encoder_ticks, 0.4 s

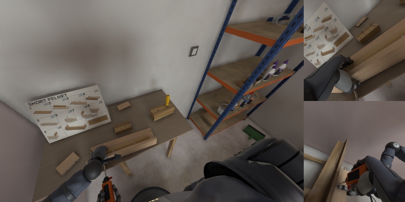R joints 1 -3 -89 48 -125 -67 60, 271 151 866, 100 4 3, -5 97 23, 35, tips 3 20 123, 22 68 125, 5 73 125, -12 76 121, -27 69 109. L joints 20 37 -66 107 -4 -66 72, 434 132 883, 3 1 -100, -100 1 -3, 52, tips 13 -24 123, 22 -90 125, 4 -92 126, -13 -93 121, -27 -92 108. Torso joints 890. Base. Camera 124 -32 1603, 63 -28 -72, -41 -91 0
2055,2017,1038,2594,629,1286,2732,35,3,20,123,22,68,125,5,73,125,-12,76,121,-27,69,109,2274,2469,1299,3267,2007,1292,2862,52,13,-24,123,22,-90,125,4,-92,126,-13,-93,121,-27,-92,108,890,0,0,2048

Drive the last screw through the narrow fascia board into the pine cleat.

2062,2018,1042,2597,635,1281,2747,20,18,55,112,20,55,121,5,63,123,-12,71,121,-27,69,109,2274,2464,1300,3263,2021,1287,2863,37,20,-65,105,21,-52,119,4,-66,122,-13,-85,122,-28,-88,110,891,0,0,2048
